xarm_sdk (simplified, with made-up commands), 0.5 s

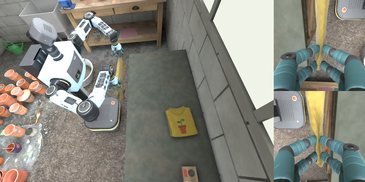R 370 -67 932, 5 0 -100, 100 -1 5, 0, tips 19 -10 129, 19 6 128, -19 8 129, -19 -9 129. L 371 284 932, 5 0 -100, -100 0 -5, 0, tips 18 11 129, 19 -6 128, -19 -8 129, -19 8 129. Base. Camera 637 -617 1805, -10 50 -86, 99 1 -11
right.set_servo_cartesian([370.2, -67.2, 931.8, 177.3, -0.1, 89.6])
right.set_gripper_position(2)
right.move_thumb(19.0, -10.0, 128.5)
right.move_index(18.6, 6.5, 128.2)
right.move_middle(-18.6, 8.5, 128.9)
right.move_ring(-18.6, -8.7, 128.9)
left.set_servo_cartesian([370.8, 283.9, 932.1, -177.1, 0.0, -90.2])
left.set_gripper_position(1)
left.move_thumb(18.3, 10.8, 128.9)
left.move_index(18.6, -5.6, 128.3)
left.move_middle(-18.6, -7.7, 128.8)
left.move_ring(-18.6, 8.0, 129.0)
base.move(0.0, 0.0, 0.0)

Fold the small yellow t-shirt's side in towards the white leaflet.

right.set_servo_cartesian([424.1, -67.3, 904.8, 172.7, -0.2, 89.6])
right.set_gripper_position(0)
right.move_thumb(18.9, 12.8, 114.7)
right.move_index(18.6, -26.4, 103.3)
right.move_middle(-18.6, -26.5, 102.8)
right.move_ring(-18.6, 26.0, 102.9)
left.set_servo_cartesian([425.3, 284.3, 904.7, -172.9, 0.2, -90.3])
left.set_gripper_position(0)
left.move_thumb(18.5, -13.1, 115.0)
left.move_index(18.6, 27.3, 102.3)
left.move_middle(-18.6, 27.1, 102.7)
left.move_ring(-18.6, -27.0, 102.5)
